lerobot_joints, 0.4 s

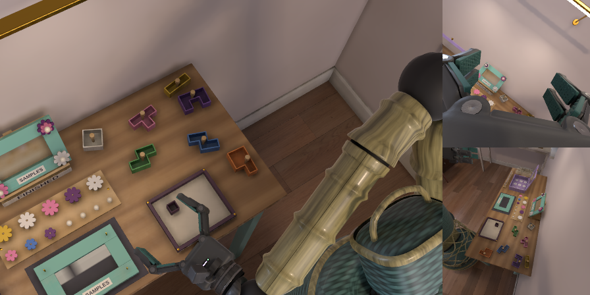R joints 151 -7 100 123 59 90 102, 312 372 477, 87 48 -7, 48 -83 29, 112. Torso joints 507. Camera 19 475 1532, 34 -23 -91, -37 -92 10
{"j1.pos": 150.5, "j2.pos": -7.2, "j3.pos": 100.4, "j4.pos": 123.3, "j5.pos": 59.3, "j6.pos": 90.1, "j7.pos": 102.4, "grip.pos": 100, "t1.pos": 506.7}

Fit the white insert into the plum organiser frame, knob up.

{"j1.pos": 149.0, "j2.pos": -6.9, "j3.pos": 99.0, "j4.pos": 123.6, "j5.pos": 58.1, "j6.pos": 88.8, "j7.pos": 102.5, "grip.pos": 62, "t1.pos": 506.6}
